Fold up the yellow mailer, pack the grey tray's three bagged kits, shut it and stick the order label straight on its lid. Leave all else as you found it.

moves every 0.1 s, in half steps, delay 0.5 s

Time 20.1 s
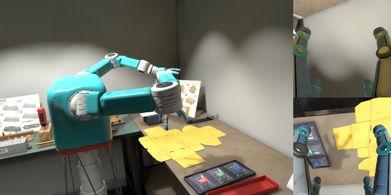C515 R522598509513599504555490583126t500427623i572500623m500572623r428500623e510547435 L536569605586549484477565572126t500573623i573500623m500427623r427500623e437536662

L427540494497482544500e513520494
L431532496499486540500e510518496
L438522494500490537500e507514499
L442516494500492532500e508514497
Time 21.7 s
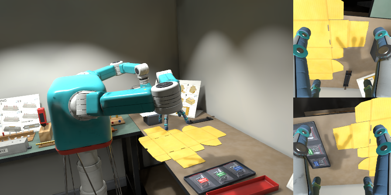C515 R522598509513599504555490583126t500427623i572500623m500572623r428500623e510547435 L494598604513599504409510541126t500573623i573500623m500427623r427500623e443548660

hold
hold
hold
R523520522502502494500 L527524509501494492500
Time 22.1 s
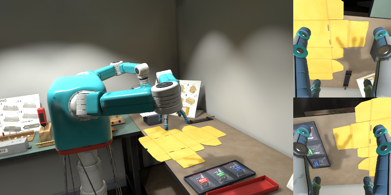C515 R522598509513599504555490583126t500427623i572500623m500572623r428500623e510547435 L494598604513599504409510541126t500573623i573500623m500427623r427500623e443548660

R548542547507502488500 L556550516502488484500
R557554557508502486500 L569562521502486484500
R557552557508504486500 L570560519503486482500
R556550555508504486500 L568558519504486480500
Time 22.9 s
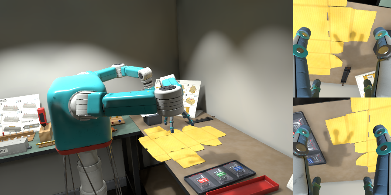C515 R533607518521598508555482581126t500427623i572500623m500572623r428500623e513555444 L506608608522597507407519533126t500573623i573500623m500427623r427500623e447555658

R557550557508502486500 L562554518503488482500
R555550557508504486500 L537532510503492488500
R552548553508504486500 L512508503
R530528532
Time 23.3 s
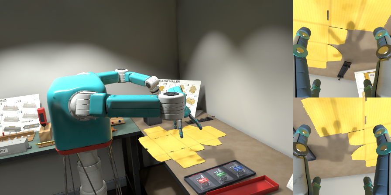C515 R545619531530595512555472579126t500427623i572500623m500572623r428500623e515563456 L522622612534593512408530524126t500573623i573500623m500427623r427500623e451564654

R509506510
R500496500501500498500 L498496499
hold
R502502501501500498500e501494503 L502504501
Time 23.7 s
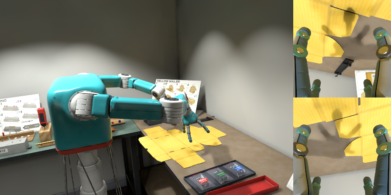C515 R558630543540590516554463576126t500427623i572500623m500572623r428500623e514571469 L533631616542589517410539518126t500573623i573500623m500427623r427500623e454570650

R514526503501500496500 L512528503500500496500
R526552506502500494500 L521556506503500493500e507528483
R525562508502498494500 L523562507503500493500
R521552506502498494500 L518550503502500494500
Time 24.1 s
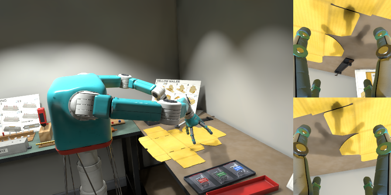C515 R561633546542589517553461575126t500427623i572500623m500572623r428500623e514572470 L533631616542589517410539518126t500573623i573500623m500427623r427500623e454570650

R509536504501500496500 L508536501
R502524501 L502522501
R498512499 L498512499
hold
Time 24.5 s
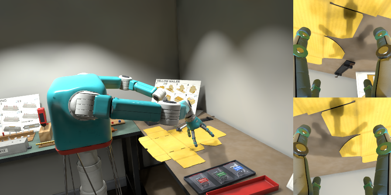C515 R565641547545588518552459575126t500427623i572500623m500572623r428500623e512577474 L537639617545587518411542518126t500573623i573500623m500427623r427500623e455575647

R498512499503500499500
hold
hold
R490508503 L495506491
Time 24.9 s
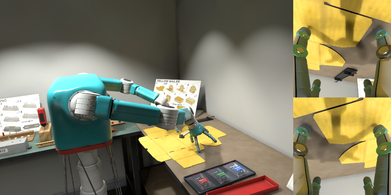C515 R567647548546587518551457575126t500427623i572500623m500572623r428500623e511580477 L539646617547587519412543519126t500572623i573500623m500427623r427500623e456579645

R477504504 L488504482t500501500
R455504488504504500500 L467504469497502497500
R435504468504508500500 L450504463497504497500
R430504450503510499500t500496499 L447506455498506499500t500504498
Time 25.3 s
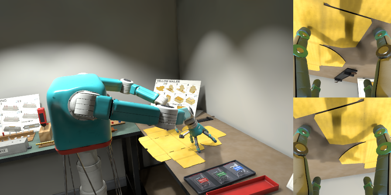C515 R567647547546587517551458575126t500428623i572500623m500572623r428500623e511580477 L539646617546587519412543519126t500572623i573500623m500427623r427500623e456579644

R436504444503508499500t500495498 L455506452498508499500
R454504453503508499500t500494498e500502446 L466506461t500505498
R466506467 L474504472498504499500e497502503
R477506478502504501500t500493497 L481506482t500504498e500500500
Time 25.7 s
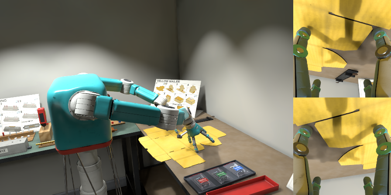C515 R561647546546587517552458574126t500431624i572500623m500572623r428500623e512580471 L535646613546587518412543520126t500570624i573500623m500427623r427500623e454579646

R481506484502504501500t500492497 L487504488t500505498
R487506488 L490504492
Rt500492497 L493504495499500497500
Rt500493497
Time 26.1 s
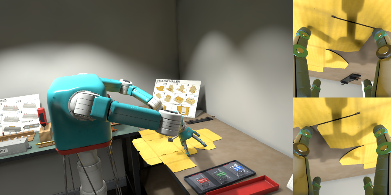C515 R550647537548586515555457571126t500431625i572500623m500572623r428500623e512580460 L527646604547587516413543524126t500571624i573500623m500427623r427500623e454580647

hold
R497502497t500493496 L496502500
R501482503499498504500 L498480510497498503500
R501462509496496509500t500494497 L498456521495496507500
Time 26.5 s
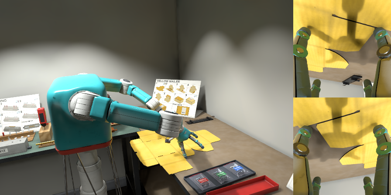C515 R547647534548587515556457570126t500428624i572500623m500572623r428500623e512580458 L525646602547587515413543526126t500573623i573500623m500427623r427500623e454580646

R476462512493490517500t500501501 L488442530488498514500t500499500
R442482511490486524500t500505503 L470446531480500522500t500497501
R424492512487484527500 L463448533477502525500
R419496513486482529500 L461452534477504525500
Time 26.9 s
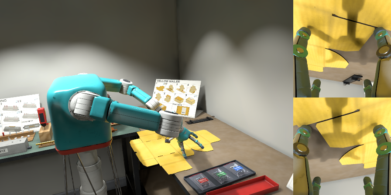C515 R547647534547587514557458571126t500425622i572500623m500572623r428500623e512580459 L525646602547587515413542526126t500574623i573500623m500427623r427500623e454579647

R419498513486482529500e501494524 L459452533476504527500
R419498513486484529500t500501500e501496530 L458452530476502527500
R418498512486484529500 L459452533476502527500
R423500510487484527500 L461458532479504526500
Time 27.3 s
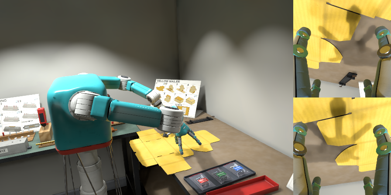C515 R539642537533594512556470577126t500425622i572500623m500572623r428500623e513576461 L521635608535593506408533521126t500574622i573500623m500427623r427500623e449571655

R452498507491490518500 L475472518487502516500
hold
R498498499
L498498499
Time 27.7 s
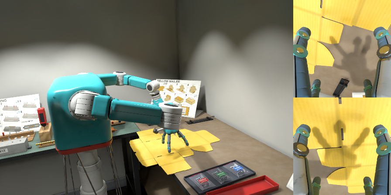C515 R521642540511599505550490586126t500427623i572500623m500572623r428500623e513575467 L512626615516598488404518519126t500573623i573500623m500427623r427500623e442565661

R498504499 L504496501499500497500
R492534499500502500500 L536488502497502492500
R486566497500504500500 L571480501495504485500
R491564496 L588476501495504481500
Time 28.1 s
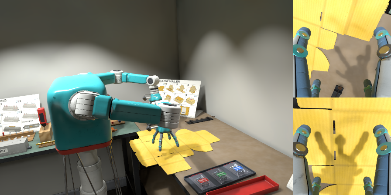C515 R513642541500600500545500589126t500427623i572500623m500572623r428500623e513576470 L508621618507598480402511519126t500573623i573500623m500427623r427500623e440563663

R496542499 L590476502494502478500
R496518499 L589474504494502478500e541496467
R497506497501500498500 L589476504495502481500
R496504499503500488500 L590476502495502481500
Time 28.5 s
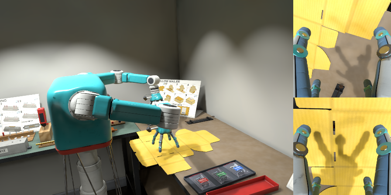C515 R512648541500600500546500589126t500427623i572500623m500572623r428500623e511581470 L513620619510597478403515520126t500573623i573500623m500427623r427500623e443564660

R494502498505500476500 L590476502493502480500
R493500497508500469500 L589474504494502478500
R493500497509500467500 L583478503495502481500
R493500495509500467500e500500496 L553484502496502488500
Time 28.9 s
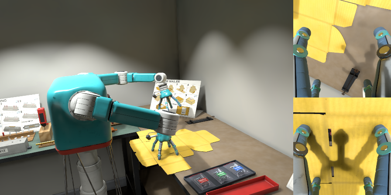C515 R511655540501600500547499588126t500427623i573500623m500573623r427500623e510584470 L533615619524593474407530521126t500573623i573500623m500427623r427500623e452564653

R493500495511500468500t500502501e499502497 L517494500500500496500
R494500498509502467500i499500501
R495502496508502469500
R495502496511500468500
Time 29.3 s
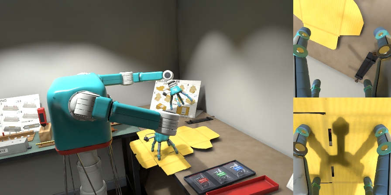C515 R510653540519598506545486588126t500426623i573500623m500573623r427500623e511583468 L555610620538587468413545521126t500573623i573500623m500427623r427500623e463565640

R495502496511500468500t500502501
R497502497511500468500i499500500
R499502497510502470500i499500500 L500502500
R503506499508502480500t500503501r501500500 L498528499
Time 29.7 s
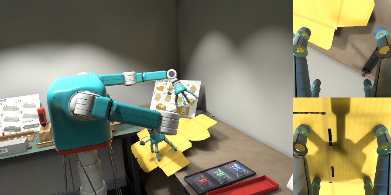C515 R509652540538592511541472587126t500427623i573500623m500573623r427500623e511583468 L557609620539586468414547521126t500573623i573500623m500427623r427500623e464564638

R508512501503500493500 L493550497
R516518502498500510500 L485540494
R522522505495500524500r502500501 L479514494
R522524505493502529500t500504502e505488493 L483502495
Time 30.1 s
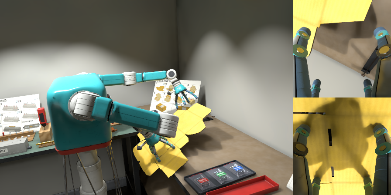C515 R508651539556581517533459585126t500426623i573500623m500573623r427500623e509587469 L557609620539586468414547521126t500573623i573500623m500427623r427500623e464565638

R520526504493502529500e504490495 L491504496
R519528501493502529500r503500502e503494499 L493510495499502504500i503500499
R517530500490502530500t500505502i498500501 L490512494497502507500
R514530502490502530500 L487512495498502510500i505500498
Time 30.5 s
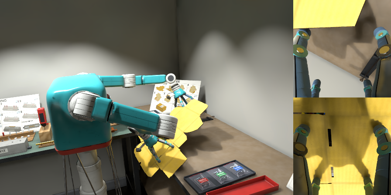C515 R508651539555582517534460585126t500426622i573500623m500573623r426500622e510586469 L555616619540586468414547521126t500573623i572500623m500427623r427500623e461569642

R513532501493502529500m500499501 L483512493498502510500i506500497
R509532499491502529500t500505502 L481514493499500508500
R507532499491502529500t500506502r504500501 L474512490498500510500i506500497
R505530498494502521500 L454500481496502516500e484490524
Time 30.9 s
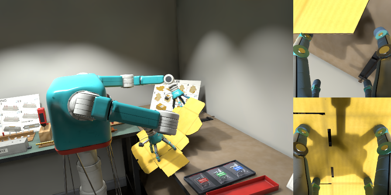C515 R509652540534594510542476588126t500426623i573500623m500573623r426500623e511582469 L552617618538586467414546520126t500573623i570500625m500427623r427500623e460570643

R501528498495502513500m500499500 L431486474494502521500i505500498e472484536
L417480471492502525500
Rt500506503i497500502 L415482475493502523500
L419486476495500517500
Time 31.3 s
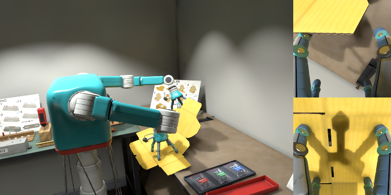C515 R511654540510600503546493589126t500426623i574500623m500573623r427500623e511582470 L548620617533588466411541519126t500573623i571500624m500427623r427500623e459571644

Rm500498501r504500502 L419488476498500510500i501500500
Rt500507502 L425494476
L440498482i499500500
L467500491
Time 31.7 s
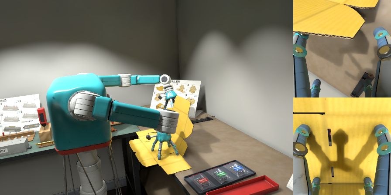C515 R511655541500600500546500589126t500427623i573500623m500573623r427500623e511582471 L533617612519590461405527518126t500573623i575500622m500427623r427500623e452568652

Ri496500501 L490500498i499500500
Rm500498501 L500500500
Rr505500502 Li499500500
Ri496500501 Lt500499500i497500501m500501500r501500500
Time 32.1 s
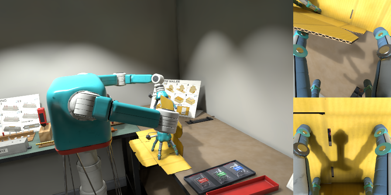C515 R511655541500600500546500589126t500427623i573500623m500573623r427500623e511582471 L516616607513591460404522517126t500573623i575500622m500427623r427500623e443567660

Rm500497501 L528500511500500500500t500490500i489500501m500509500r509500500
Rt500508503 L571502527500498500500t500487500i486500501m500512500r512500500
Ri495500502 L599506533503498493500t500489500i488500500m500511500r511500500e555502455
L605512534507500483500t500495501i499500500m500501500r501500500e551502454
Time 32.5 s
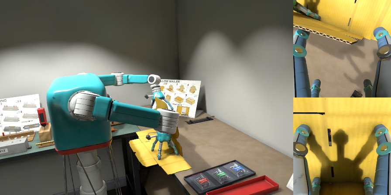C515 R511655541500600500546500589126t500427623i573500623m500573623r427500623e511582471 L513616606513591460404522517126t500573623i574500622m500427623r427500623e442567661

Rr505500502 L601518534508500475500t500494502i487500502m500513502r513500502e543508457
L595522536509500471500t500482501i469500499m500532499r532500499
L576502537509500473500t500469497i452500491m500549491r549500491
Rt500509503i494500503 L545474533505500483500t500468493i457500485m500544485r544500485
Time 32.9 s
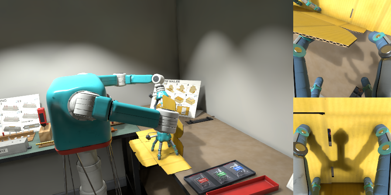C515 R511655541500600500546500589126t500426623i574500622m500573623r427500623e511582471 L525617610515590460404523516108t500561623i561500623m500439624r439500624e449568655

L508464523504498491500t500515499i525500500m500476500r476500500
Rm500496502 L473474504504496500500
L439488486504492506500i538500505m500462505r462500505
Rr506500502 L414498474503492510500
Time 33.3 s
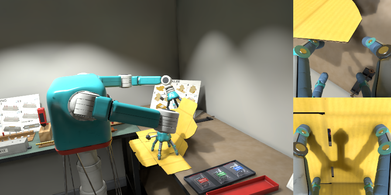C515 R511655541500600500546500589126t500427623i574500622m500573623r427500623e511582471 L545620618531588465409538518061t500541624i532500623m500468623r468500623e457570647

L399504468501492513500e443488550
L396504464501490513500e445482545
Ri493500503 L398502463501490513500e453482535
Rt500510503 L398504465501492513500
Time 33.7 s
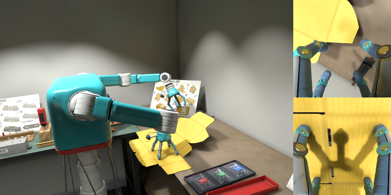C515 R511655541500600500546500589126t500427623i573500623m500573623r427500623e511582471 L540614619533589469410539516091t500554624i551500624m500450624r450500624e452567653

L398502465501492513500
L398504463501492513500
L409514457505492509500
L424532448507492503500
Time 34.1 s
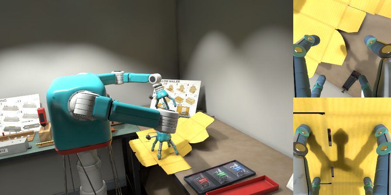C515 R511655541500600500546500589126t500427623i573500623m500573623r427500623e511582471 L518615612527592472406531510099t500556623i557500623m500444623r444500623e440564662

Rm500496502 L440548435510494496500
L452560427515494491500
Rt500510504 L458566423515494489500
L459564421513494488500
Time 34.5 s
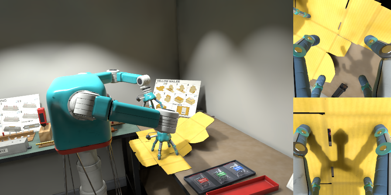C515 R511655541500600500546500589126t500427623i573500623m500573623r427500623e511582471 L496617603522595476403524505099t500556623i557500623m500444623r444500623e432562667

Ri492500502 L462556418512492487500e558574431
L462548412512490487500
L465540404510488487500
Rt500511503m500495501 L466534402508488486500
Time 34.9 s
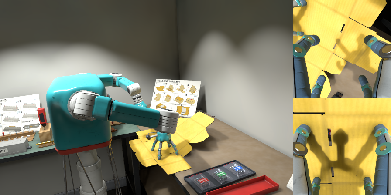C515 R511655541500600500546499589126t500427623i573500623m500573623r427500623e511582471 L484630588529595487404529503099t500556623i557500623m500444623r444500623e439573661

Rr506500503 L474536420507490488500
L486540449504494491500
L496542477e499526470
L502540494501498498500e495514491
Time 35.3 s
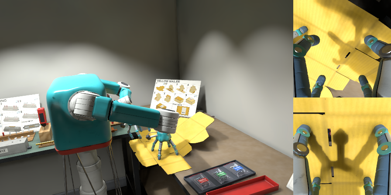C515 R511655541500600500546500589126t500427623i573500623m500573623r427500623e511582471 L476641569538592497408538498099t500556623i557500623m500444623r444500623e452590643

Ri492500503m500495502 L504528501
Rr507500502
hold
hold
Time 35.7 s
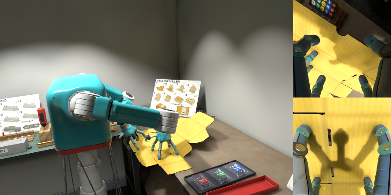C515 R511655541500600500546500589126t500427623i573500623m500573623r427500623e511582472 L473649557545589502411545495099t500556623i557500623m500444623r444500623e455600628

Ri492500504
Rm500495503
L502500501
L504500500
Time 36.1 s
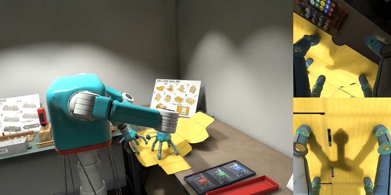C515 R511655541500600500546500589126t500427623i573500623m500573623r427500623e511582472 L473653557545589503411545494099t500556623i557500623m500444623r444500623e454602628

hold
hold
L504500501t500499500i499500500
L514498508500500494500t500490500i491500500m500508500r509500500
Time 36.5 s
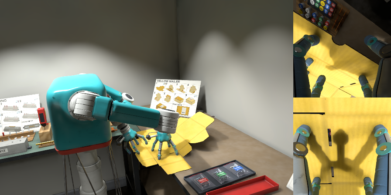C515 R511655541500600500547500589126t500427623i573500624m500573623r427500623e511582471 L473653557545589503411545494099t500556623i557500623m500444623r444500623e454601628

Rm500495501 L527490513501498487500t500487500i488500500m500511500r511500500
Ri492500502 L526468517501492492500t500490500i488500500m500511500r511500500
L520448521500484500500t500506500i488500500m500511500r512500500
R498526495498500499500 L521448522497480514500t500505500i499500500m500501500r501500500
